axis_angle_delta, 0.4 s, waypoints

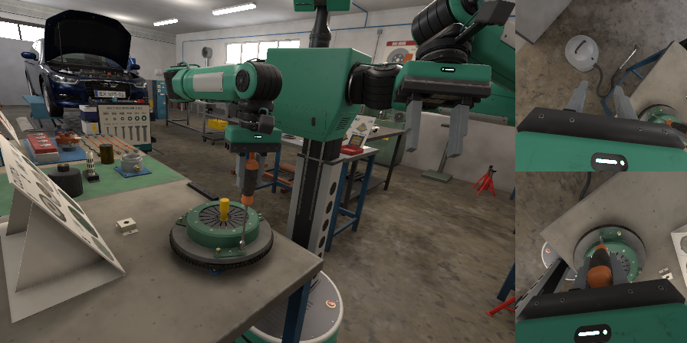R 548 151 239, 0 -1 -100, 89 -45 1, 29. L 502 456 384, 43 21 -88, 42 -91 0, 45. Base. Camera 948 489 445, -74 -59 -33, -64 76 9

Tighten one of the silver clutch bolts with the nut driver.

right position: 0.1 0.2 0.0; rotation: 0.02 -0.01 -1.00 50.1; gripper: 0.0
left position: 0.0 0.0 0.0
base: 0.0 0.0 0.0
